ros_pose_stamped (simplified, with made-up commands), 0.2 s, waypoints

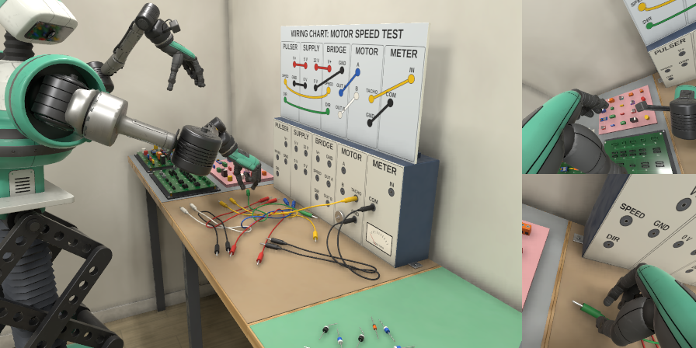R 597 -190 35, 6 8 -99, 73 -68 -1, 8, tips 15 30 124, 16 62 125, 6 44 74, -10 40 66, -21 39 59. L 489 -39 353, 0 0 -100, -100 0 0, 96, tips 15 12 123, 21 -106 124, 4 -106 125, -13 -107 122, -28 -104 102. Base. Camera -320 -1164 510, 67 67 -31, 70 -71 -1
right_pose: {position: {x: 0.5971, y: -0.1902, z: 0.0352}, orientation: {x: -0.917, y: -0.396, z: -0.046, w: 0.025}}
right_gripper: {position: 0.0076}
right_thumb: {thumb_x: 0.0149, thumb_y: 0.0303, thumb_z: 0.1241}
right_index: {index_x: 0.0157, index_y: 0.0621, index_z: 0.1249}
right_middle: {middle_x: 0.0063, middle_y: 0.0435, middle_z: 0.0745}
right_ring: {ring_x: -0.0097, ring_y: 0.0404, ring_z: 0.0661}
right_little: {little_x: -0.0211, little_y: 0.0391, little_z: 0.0594}
left_pose: {position: {x: 0.4888, y: -0.0391, z: 0.3531}, orientation: {x: 0.707, y: -0.707, z: 0.002, w: 0.000}}
left_gripper: {position: 0.0960}
left_thumb: {thumb_x: 0.0151, thumb_y: 0.0120, thumb_z: 0.1231}
left_index: {index_x: 0.0211, index_y: -0.1057, index_z: 0.1242}
left_middle: {middle_x: 0.0040, middle_y: -0.1062, middle_z: 0.1253}
left_ring: {ring_x: -0.0125, ring_y: -0.1069, ring_z: 0.1216}
left_little: {little_x: -0.0281, little_y: -0.1044, little_z: 0.1022}
base: {forward: 0.0000, left: 0.0000, turn_left: 0.000}

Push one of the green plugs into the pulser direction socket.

right_pose: {position: {x: 0.5997, y: -0.1869, z: 0.0133}, orientation: {x: -0.912, y: -0.407, z: -0.046, w: 0.025}}
right_gripper: {position: 0.0074}
right_thumb: {thumb_x: 0.0150, thumb_y: 0.0302, thumb_z: 0.1241}
right_index: {index_x: 0.0156, index_y: 0.0625, index_z: 0.1250}
right_middle: {middle_x: 0.0066, middle_y: 0.0432, middle_z: 0.0744}
right_ring: {ring_x: -0.0096, ring_y: 0.0401, ring_z: 0.0660}
right_little: {little_x: -0.0211, little_y: 0.0388, little_z: 0.0590}
left_pose: {position: {x: 0.4883, y: -0.0389, z: 0.3534}, orientation: {x: 0.707, y: -0.707, z: 0.000, w: 0.000}}
base: {forward: 0.0002, left: 0.0001, turn_left: 0.000}
